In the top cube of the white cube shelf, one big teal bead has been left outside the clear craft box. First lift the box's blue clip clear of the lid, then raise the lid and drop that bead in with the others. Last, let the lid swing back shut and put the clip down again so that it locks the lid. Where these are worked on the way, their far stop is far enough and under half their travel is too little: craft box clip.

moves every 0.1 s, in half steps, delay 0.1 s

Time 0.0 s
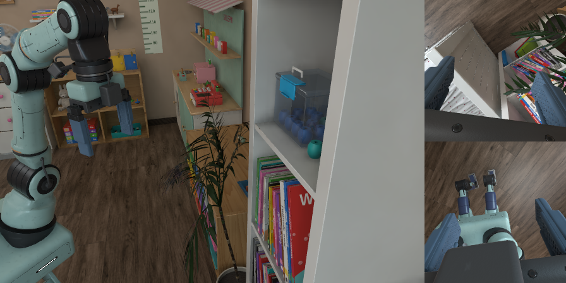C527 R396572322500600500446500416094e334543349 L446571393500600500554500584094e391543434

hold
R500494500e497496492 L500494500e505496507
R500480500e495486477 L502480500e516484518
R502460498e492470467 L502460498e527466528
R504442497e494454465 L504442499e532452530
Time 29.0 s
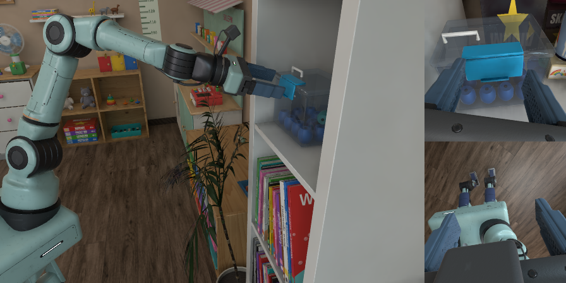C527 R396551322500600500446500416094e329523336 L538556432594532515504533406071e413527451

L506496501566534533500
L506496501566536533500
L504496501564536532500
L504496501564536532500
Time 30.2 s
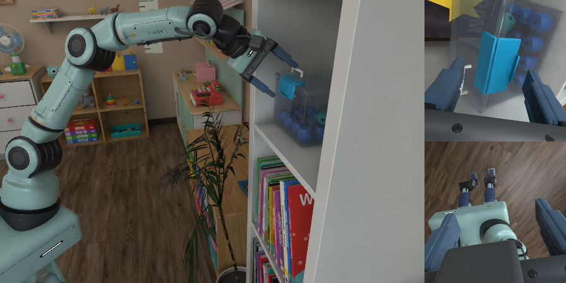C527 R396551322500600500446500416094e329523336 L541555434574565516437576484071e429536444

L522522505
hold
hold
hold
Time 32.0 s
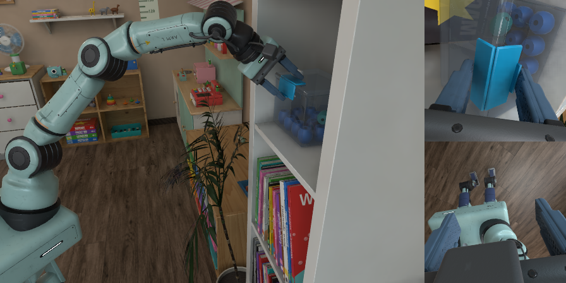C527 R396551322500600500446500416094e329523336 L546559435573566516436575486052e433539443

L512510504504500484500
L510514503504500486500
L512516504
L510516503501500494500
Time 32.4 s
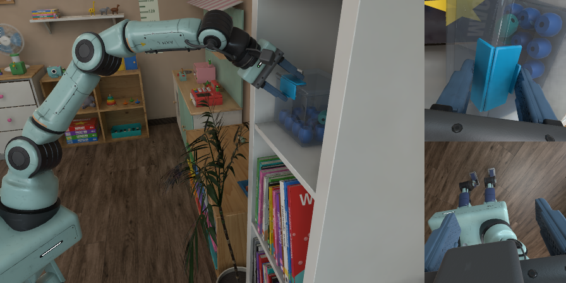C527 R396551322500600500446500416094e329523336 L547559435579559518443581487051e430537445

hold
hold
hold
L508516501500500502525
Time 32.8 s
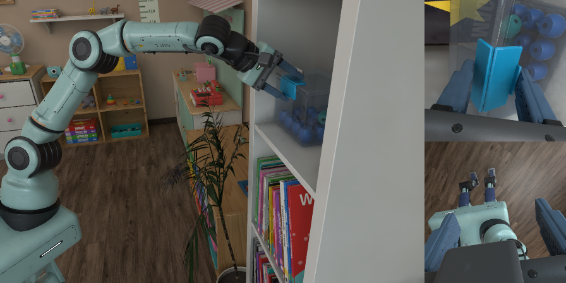C527 R396551322500600500446500416094e329523336 L547559435581556518445583487050e429537445

hold
hold
hold
L494494499
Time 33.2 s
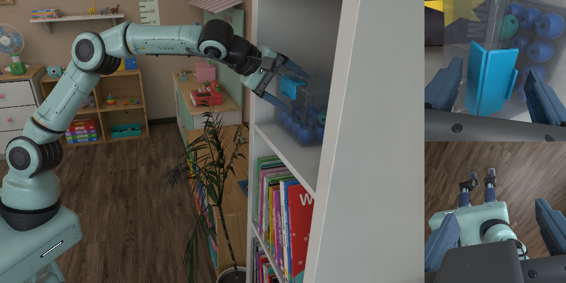C527 R397551322500600500446500416094e330523336 L549562435580557518444582487075e430537445

L480484497
L463474493
L441470484501500494500
L426472478504500488500
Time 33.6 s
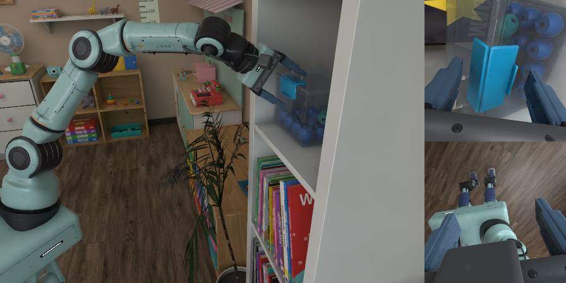C527 R397551322500600500446500416094e329523336 L546560435580557518444582487075e428535446

L415478471504500482500
L409482470505500480500
L408486466505500478500
L411488469505500478500
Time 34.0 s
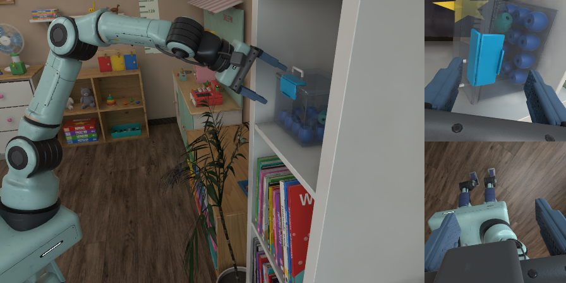C527 R396551322500600500446500416094e330523336 L533556431585550519451587489075e415528449

L434492478504500484500
hold
L490498497
hold
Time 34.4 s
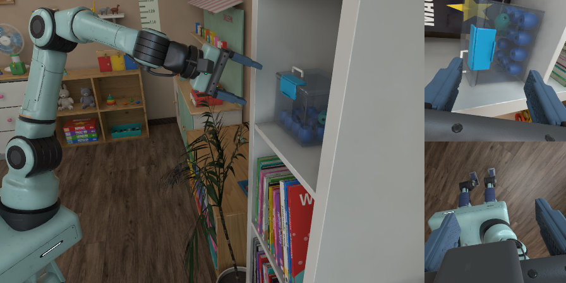C527 R396551322500600500446500416094e329523336 L521554426589540520461591491075e404524453

hold
hold
hold
hold
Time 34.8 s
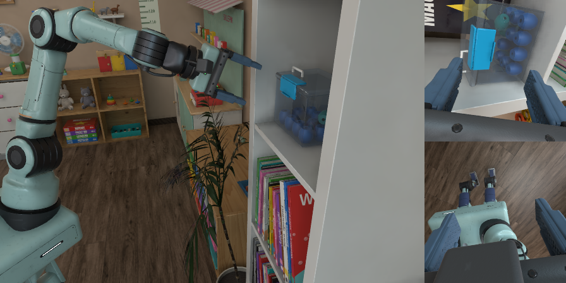C527 R396551322500600500446500416094e329523336 L521554426589541520460591491075e405524453

hold
hold
hold
hold
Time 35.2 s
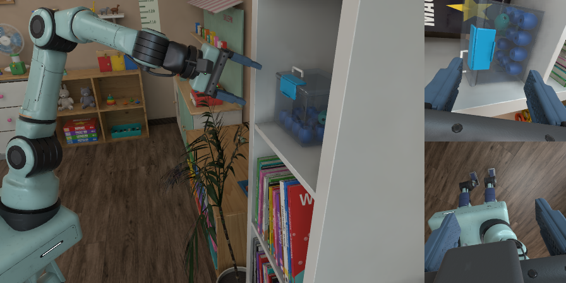C527 R396551322500600500446500416094e329523336 L521554426589541520460591491075e405524453

hold
hold
hold
hold
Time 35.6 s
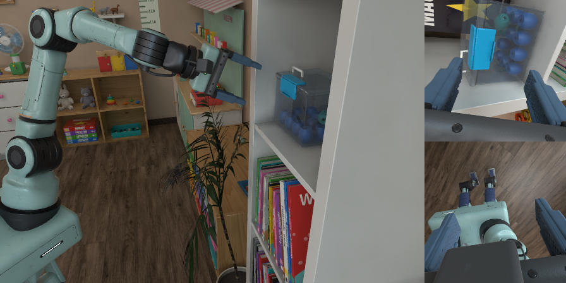C527 R396551322500600500446500416094e329523336 L521554426589541520460591491075e405524453

done
